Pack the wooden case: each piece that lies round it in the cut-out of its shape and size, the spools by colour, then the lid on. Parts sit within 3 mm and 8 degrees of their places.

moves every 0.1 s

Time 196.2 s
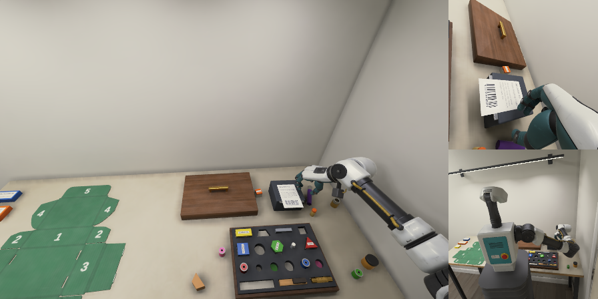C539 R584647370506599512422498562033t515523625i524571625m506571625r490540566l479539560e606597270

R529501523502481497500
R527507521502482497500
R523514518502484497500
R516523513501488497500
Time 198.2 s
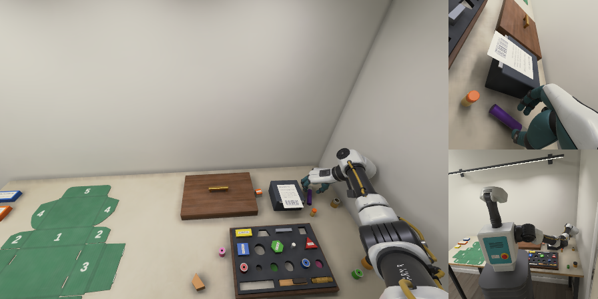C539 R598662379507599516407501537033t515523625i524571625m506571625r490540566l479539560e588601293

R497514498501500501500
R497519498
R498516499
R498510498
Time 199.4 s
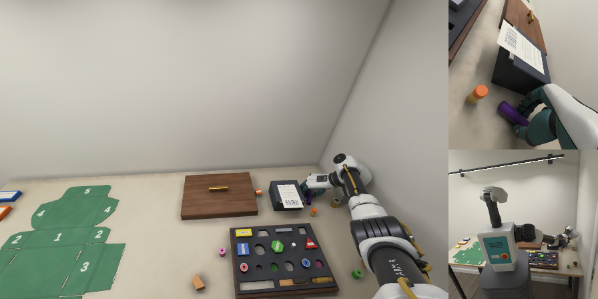C539 R597670379506598517407499537017t515531625i524563626m506563626r490540566l479539560e584601296

Rt500500499m500500499
Rt501507498i499497499m500497499
Rt501512496i499496498m500495498r500500497l500500498
Rt502516495i499494498m499493497l501500497
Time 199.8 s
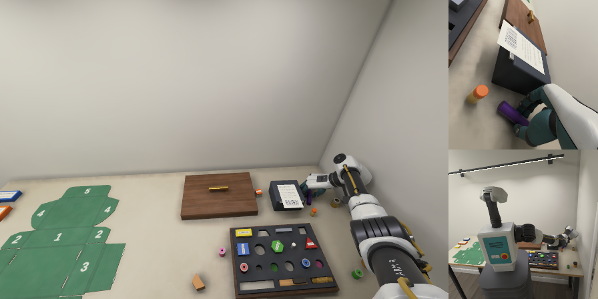C539 R597671379506598516407499537016t515532625i524563625m507563626r490540564l479539558e584601296

Rr500500497
Rt501514496i499493498r500500497l501501497
Rr500500497
Rr500500497l500500498
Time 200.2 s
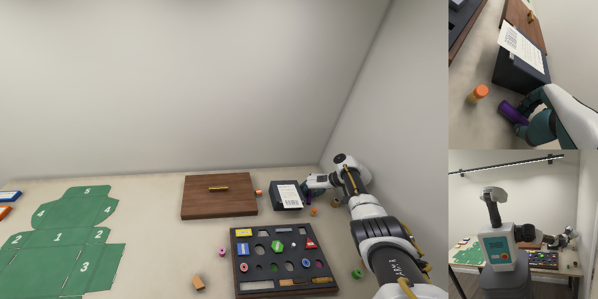C539 R597671379506598516407499537015t515533625i524563625m506562625r490540560l479540555e584601296

Rr500500497l500500498
hold
R499491498r500501498l500501498
R499480498
R500465499
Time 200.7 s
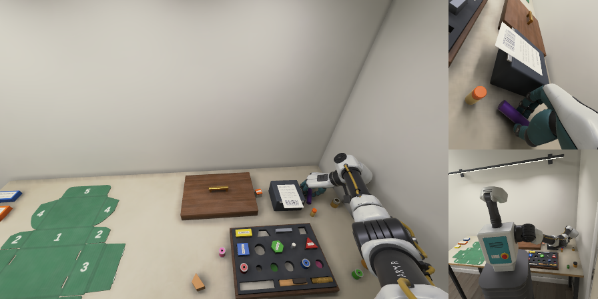C539 R597668379506598516407500537015t515533625i524563625m506562625r490541558l479541552e586602294

R499452498500500500500r499501499l500501499
R495449495500504500500
R487455490499509500500
R481468486499514501500r500501499
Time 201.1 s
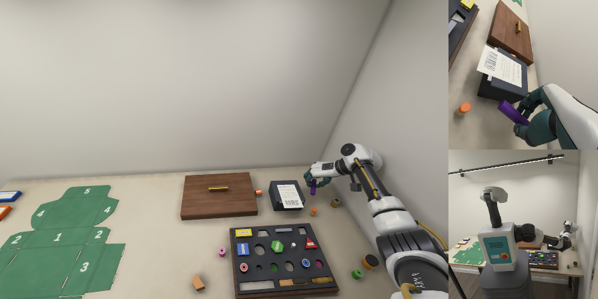C539 R595650378508598516409500543015t515533625i524563625m506562625r490542557l478541552e596600285

R476481484499517501500
R474491483499519502500
R473497483499519501500
R474498483499519501500
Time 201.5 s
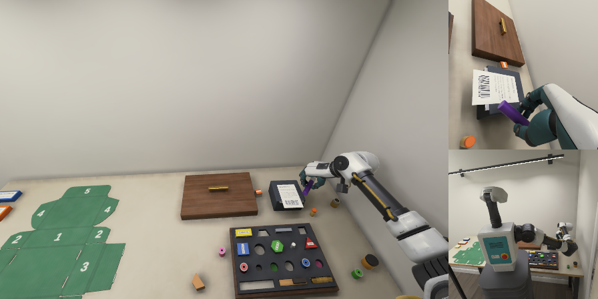C539 R586646372510599512423500563015t515533625i524563625m506562625r490542556l478542551e604598273

R474498483499519501500
R474498483499519501500
R474499483499519500500
R474499484500519500500
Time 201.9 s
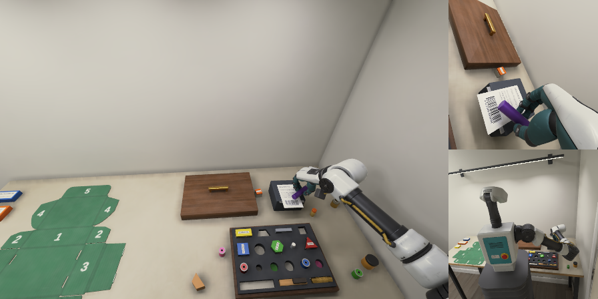C539 R576646365512599508442500581015t515533625i524563625m506562625r490542556l478542551e605602265

R475499484500518500500t500513496r500501499l500500499
R477499486500516500500
R482499489500513499500
R488498493500509499500
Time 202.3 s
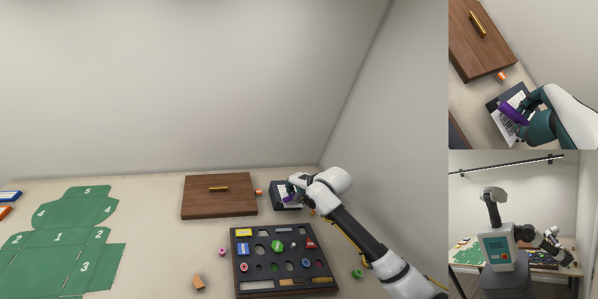C539 R568646360513599506460500591015t515533624i524563625m506562625r490543555l478542551e596613261

R494498497
hold
hold
hold
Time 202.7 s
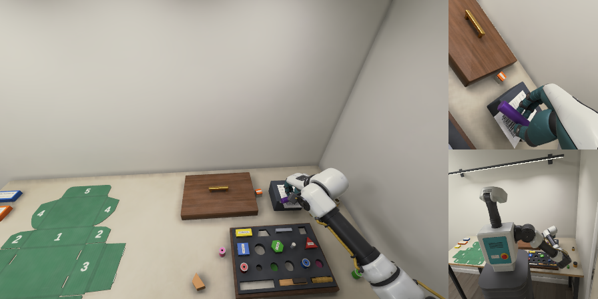C539 R566646359514599505465500594015t514533624i524563625m506563625r490543555l478542550e594615260

hold
hold
R498499500
R498499501
hold
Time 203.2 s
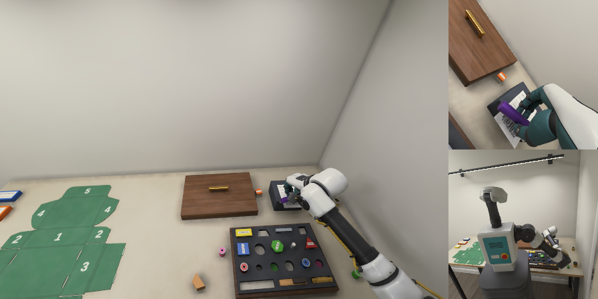C539 R566646359514599505465500594015t514533624i524563625m506563625r490543555l478542550e593616260

hold
hold
B499501500
B494506500
B486513499
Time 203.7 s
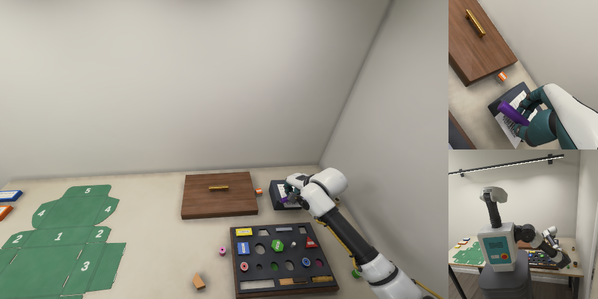C539 R566646358514599505465501594015t514533624i524563625m506563625r490543555l478542550e593616260

R497497497 B478520499
B471526498
B465532498
B461537498
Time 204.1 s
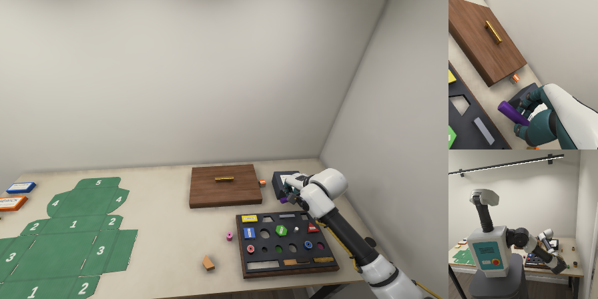C539 R565646358514599505465500594015t514533624i524563625m506563625r490543555l478542550e593616259

B458540498
B456541497
B455541497
B457540498
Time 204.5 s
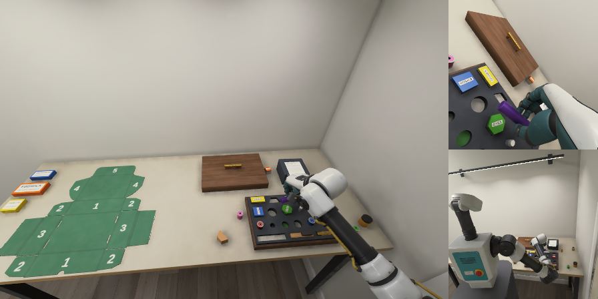C539 R566646359515599505465500594015t514533624i524563625m506563625r490543555l478542550e593616261

B459538498
B464533498
B469529498
B476523499
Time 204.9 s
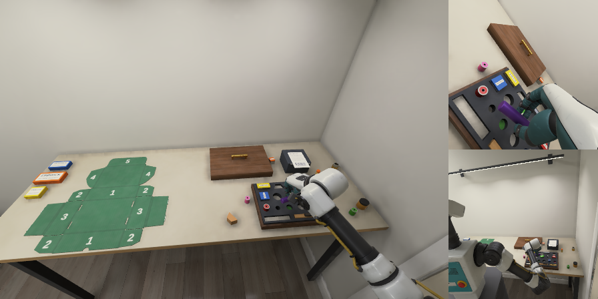C538 R567646360515599506465500594015t514533624i524563625m506563625r490543555l478542550e595616264

B482517499
B490509499
hold
hold
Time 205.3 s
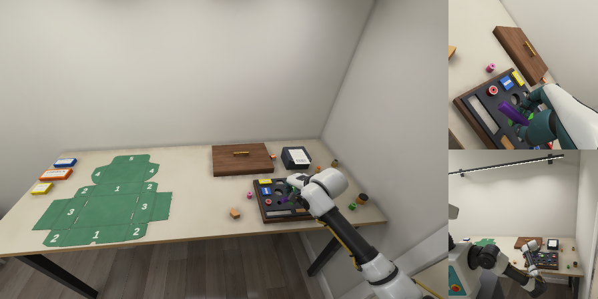C539 R567646360514599506465500594015t514533624i524563625m506563625r490543555l478542550e594616262

hold
hold
hold
hold
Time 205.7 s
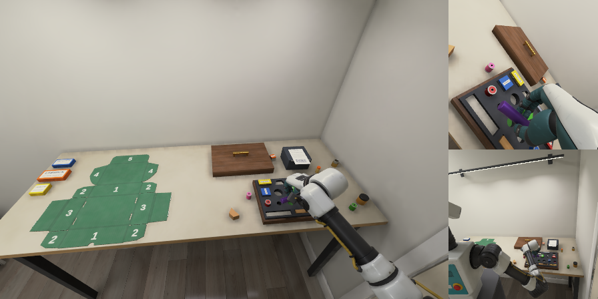C539 R566646359514599505465500594015t514533624i524563625m506563625r490543555l478542550e593616260

hold
hold
hold
R494502498500504500500
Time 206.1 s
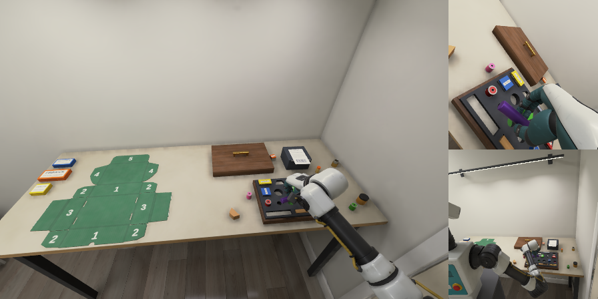C539 R566646359515599505465500594015t514533624i524563625m506563625r490543555l478542550e593616260

R487506495500508499500
R480511491500512499500
R476514490501515499500
R477519489501515499500
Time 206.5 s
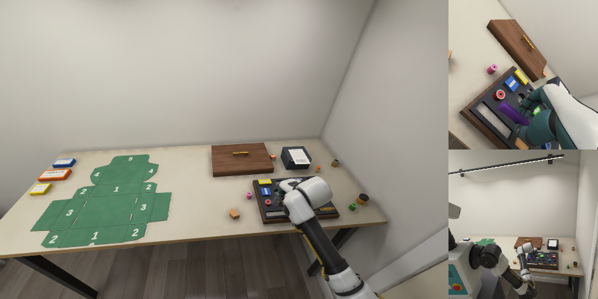C539 R559651356516599503482499598015t514533624i524563625m506563625r490543555l478542550e577627258

R480523491500513498500
R488524495500508498500i498492498m501493498
R495521498
R500512499
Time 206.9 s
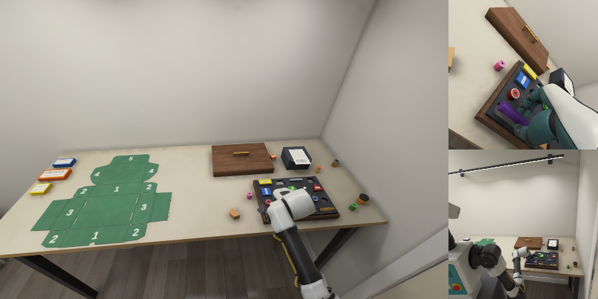C539 R555660354518598502492500600015t514533624i523562626m507563626r490543555l478542550e561634253

hold
R499499500
hold
hold
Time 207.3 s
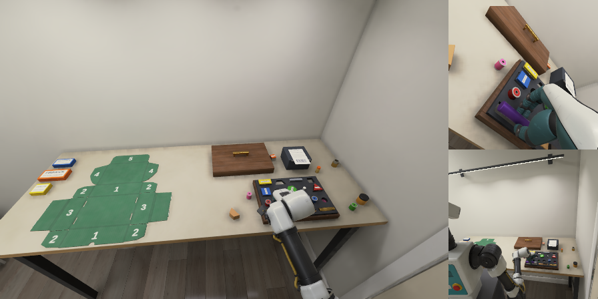C539 R555661354518598502491500600015t514532624i523562626m507563626r490543555l478542550e561634253

R498499500500501500500
R498499500500502500500
R498500500
R499500500500501500500
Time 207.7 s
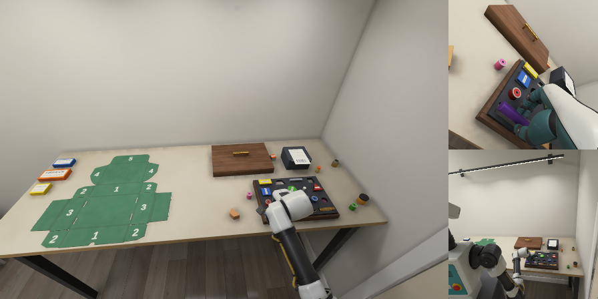C539 R555661354518598502493500600015t514532624i523562626m507563626r490543555l478542550e560634253

R499500499
R499500499t501510497i500495498m499495498
Rt500503499i500498499m500498499
R499499500t500499500i500501500m500501500
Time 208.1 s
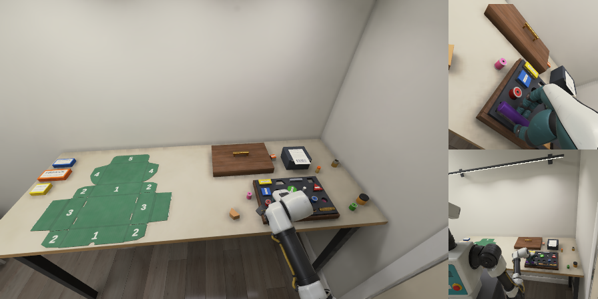C539 R555662354518598501493500600017t514531625i524562625m507563626r490543555l478542550e559634253

Rt500497500i499503500m500503500
Rt500496500i499505500m500505500
Rt500496500i500504500r500500501
Ri501502500m500502500r500499502l500499501
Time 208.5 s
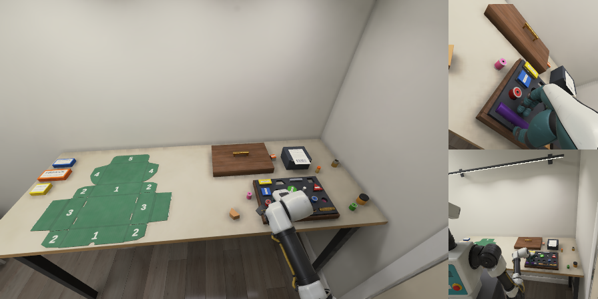C539 R555662354518598501493500600025t514528625i523567625m507567626r490543556l478542550e559634253

Rt501499500r500498506l501498505
Rm499499500r500499504l501499504
Rr500499506l501499506
Rr500499505
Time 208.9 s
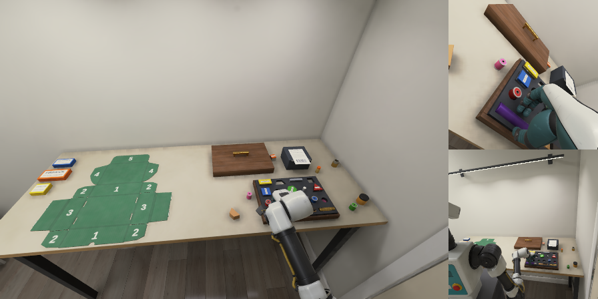C539 R555662354518598501493500600026t515527625i524567625m506567626r490541561l479540555e559634253

Rr500499505l500499504
Rr500500502l500500502
Rr500500501
R497493501
R494481504500499501500
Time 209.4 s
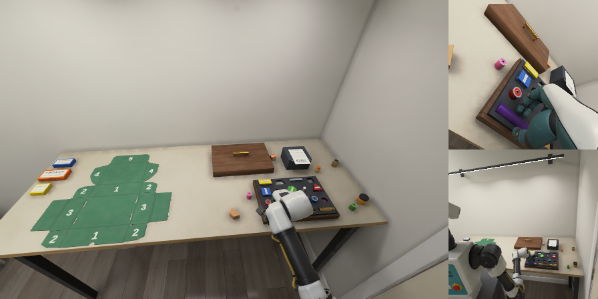C539 R555661354518598501493500600026t515527625i524567625m506567626r490540566l479539559e559634253

R485476513500497503500t500495500i500505500m500505500
R473480526499493505500
R461489536498491507500
R457495540498490508500
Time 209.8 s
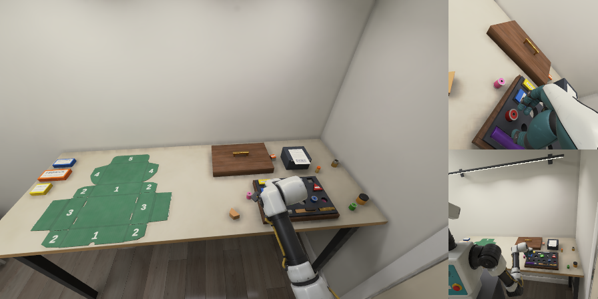C539 R545654363511599501486500599035t515522625i524572625m506572626r490540566l479539559e552633265

R457499539498490508500
R460502537499491507500
R469507528500493506500
R483516514500496504500
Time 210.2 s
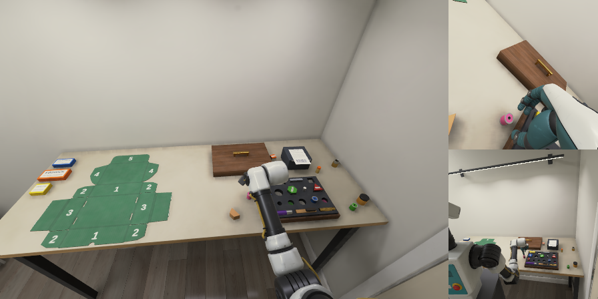C539 R531655376502600500474501597035t515522625i524572625m506572626r490540566l479539559e541629279

R495517503
hold
hold
hold
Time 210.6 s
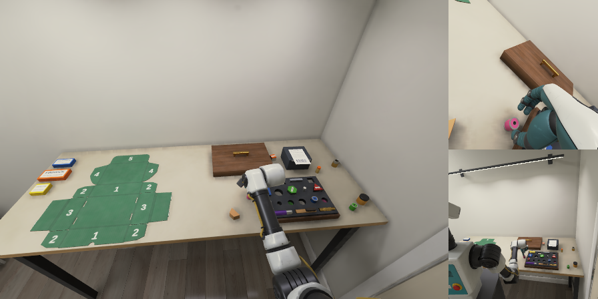C539 R528660379500600500472500596035t515522625i524572625m506572626r490540566l479539559e541629279

hold
R499499499
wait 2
R500499498
hold
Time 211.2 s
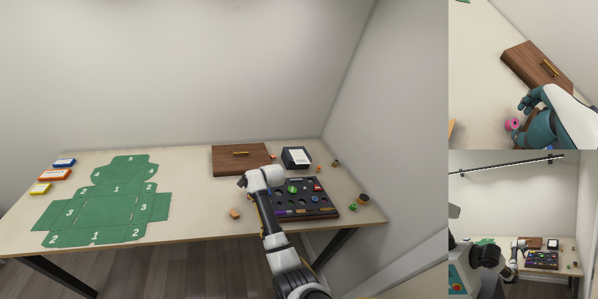C539 R528661378500600500472500596035t515522625i524572625m506572626r490540566l479539559e541629279

hold
hold
R500504499
R500510499
R499514499
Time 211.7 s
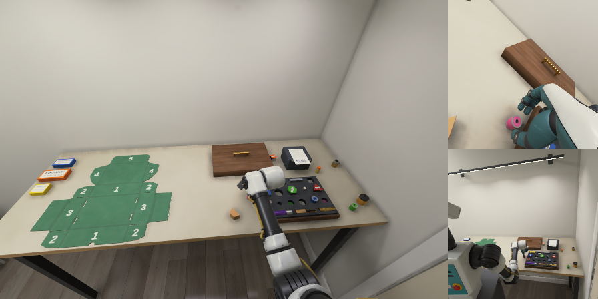C539 R529663379500600500472500596035t515522625i524572625m506572626r490540566l479539559e541630278

R499512499
R499507499
hold
R499499499
Rt500507500i500495500m500494500
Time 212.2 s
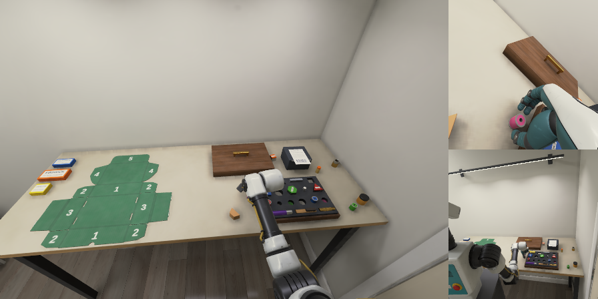C539 R529667379500600500472500596035t515522625i524572625m506572626r490540566l479539559e541630277

hold
Rt500507500i500495500m500494500
Rt500506500i500495500m500494500
Rt500505500i500495500m500494500
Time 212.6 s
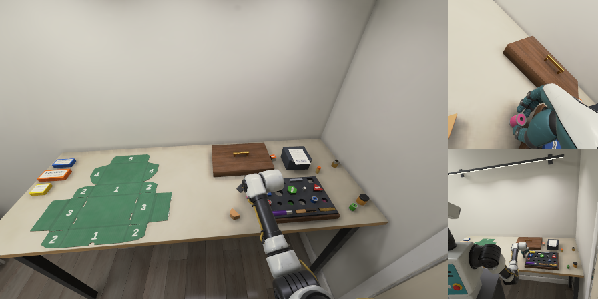C539 R529667378500600500472500596022t515529625i524567625m506565626r490540566l479539559e541630277

Rt500503500i500495500m500496499
Rt500503499i500499500
Rt501509497i499498499m500496498r500500499l500500499
Rt501514495i499496498m500494497r500500497l501500497
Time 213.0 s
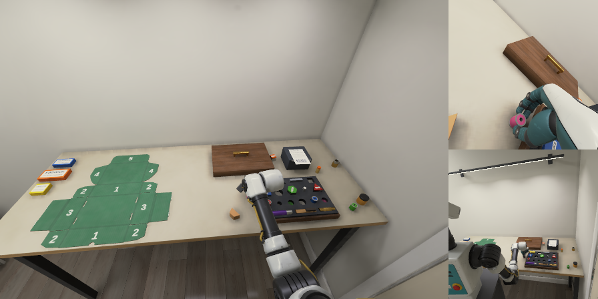C539 R528667379500600500472500596019t515530625i524564626m506563626r490540566l479539559e541630277

Rt501515496i499494498m500493497
Rt501513496r500500497l501501497
Rr500500497
Rr500500497l500500498
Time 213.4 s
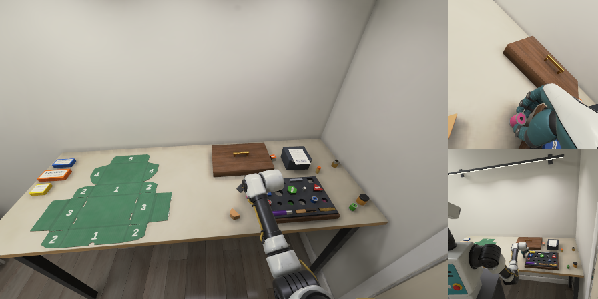C539 R528667378500600500472500596017t515532624i524564625m506563626r490540562l479540556e541630277

Rr500500497l500500498
hold
Rr500501497l500501498
R499491499
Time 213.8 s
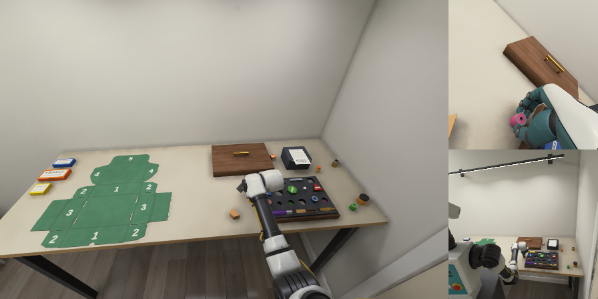C539 R529667378500600500472500596017t515532624i524564625m506563626r490541558l479540553e541630277

R500480499
R506466499501502499500r499501499l500501498
R516458497500505499500
R529460495500510500500
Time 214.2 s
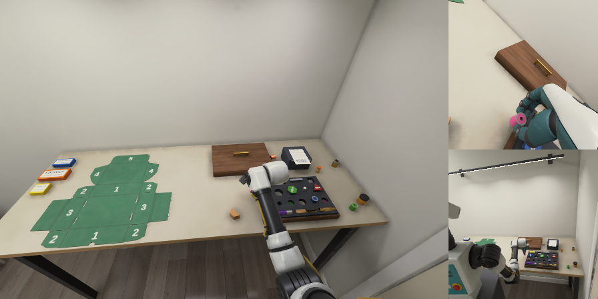C539 R531656378500600500475500597017t515532624i524564625m506563626r490542557l478541551e543629279

R543472494500515500500r500501499
R551486493500518500500
R554494492499520500500
R554498492499520500500
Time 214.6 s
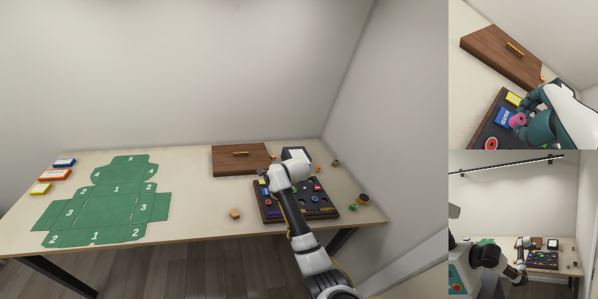C539 R553649375500600500502500600017t515532624i524564625m506563626r490542556l478542551e558628277

R554499493500520499500
R554499493500519499500
R554498492500519499500
R554498492500519500500
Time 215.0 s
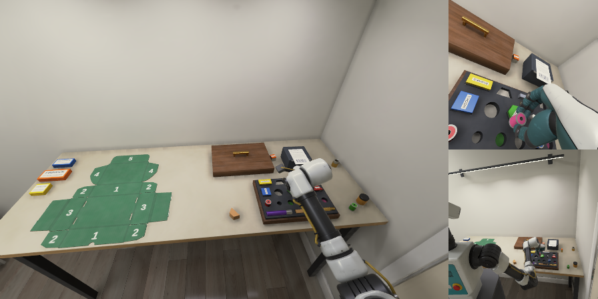C539 R575649373500600500529500596017t515532624i524564625m506563626r490542556l478542551e575624273

R554498493500520500500
R554499493500520500500
R554499493500520499500
R551502493500519499500
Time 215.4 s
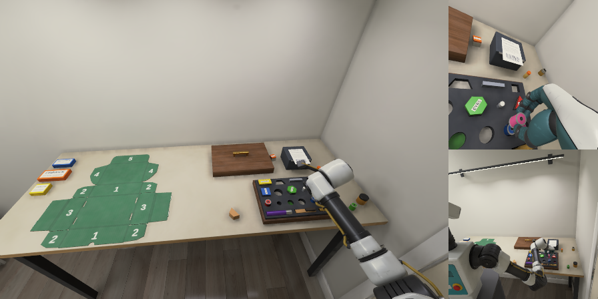C539 R597649370500600500554500584017t515532624i524564625m506563626r490542556l478542551e590615270

R544508494500516499500
R530516495500511500500
R514520497500506500500
R503517499
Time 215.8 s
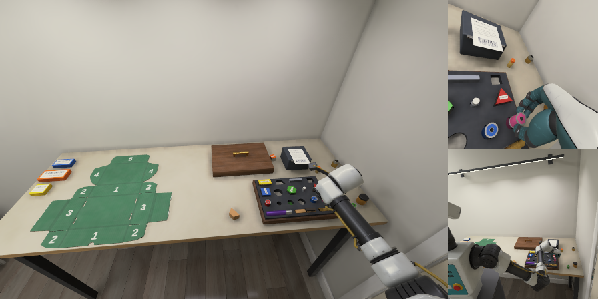C539 R607655369500600500564500576017t515532624i524564625m506563626r490542556l478542551e594612268

hold
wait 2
R499499499
hold
R499500500
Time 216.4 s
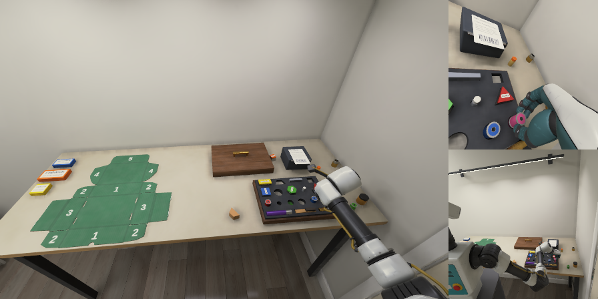C539 R608657369500600500565500576017t515532624i524564625m506563626r490542556l478542551e593614268

hold
R499500500
R500501499
R500502499
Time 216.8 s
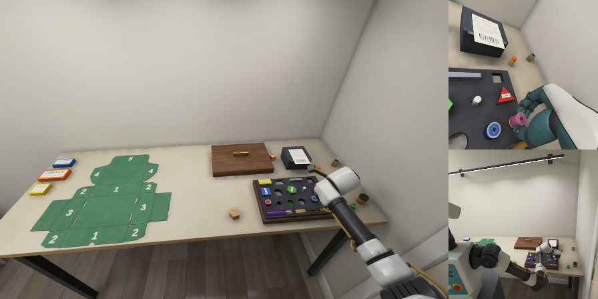C539 R608658369500600500565500576017t515532624i524564625m506563626r490542556l478542551e592614268

R499502499
R499501500
R499501500
hold
